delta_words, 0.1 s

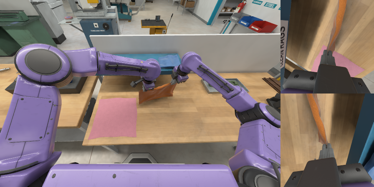R 229 464 460, -9 96 26, -29 -27 92, 2. L 31 464 399, -9 96 26, 29 27 -92, 2. Base. Head 0 52. Camera 635, 0 79 62, 100 0 0

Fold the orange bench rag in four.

R open 2 L open 2 B500500500
